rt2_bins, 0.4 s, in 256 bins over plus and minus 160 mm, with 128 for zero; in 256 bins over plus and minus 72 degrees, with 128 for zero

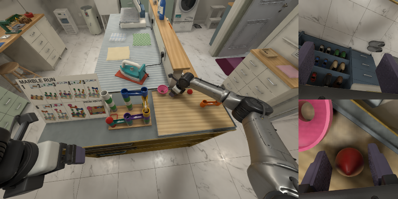R 608 -342 36, 25 16 -96, 54 -84 0, 56. L 299 205 339, 0 0 -100, 0 -100 0, 94. Base. Head -18 57. Camera 226 -21 654, 51 -17 -84, -31 -95 0

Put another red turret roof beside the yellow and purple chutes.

0 128 128 124 128 128 128 162 128 128 128 128 128 128 0 128 128 128 128 128
